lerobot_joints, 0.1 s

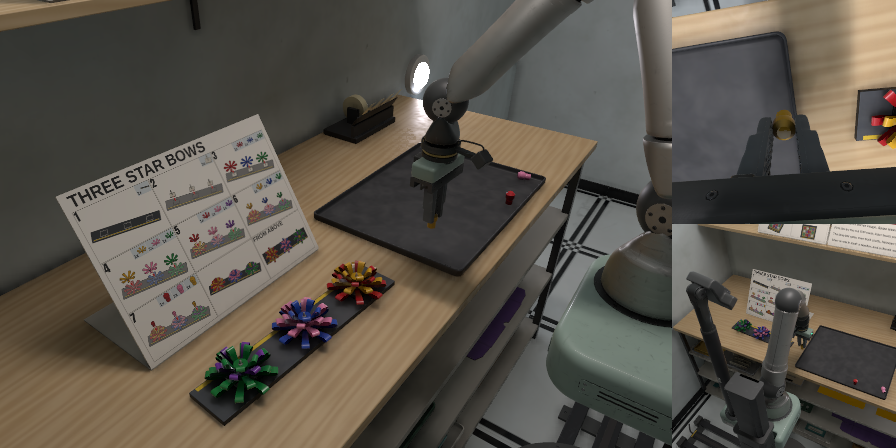R joints 19 16 26 128 -12 38 21, 421 31 917, 0 0 -100, 8 100 0, 19. Torso joints 494. Camera 50 863 1455, 49 -68 -53, -81 -59 0
{"j1.pos": 18.6, "j2.pos": 16.2, "j3.pos": 26.1, "j4.pos": 127.8, "j5.pos": -11.9, "j6.pos": 38.1, "j7.pos": 20.5, "grip.pos": 18, "t1.pos": 494.4}

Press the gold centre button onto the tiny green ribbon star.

{"j1.pos": 11.4, "j2.pos": 18.3, "j3.pos": 26.7, "j4.pos": 124.9, "j5.pos": -13.0, "j6.pos": 39.2, "j7.pos": 28.6, "grip.pos": 0, "t1.pos": 494.4}
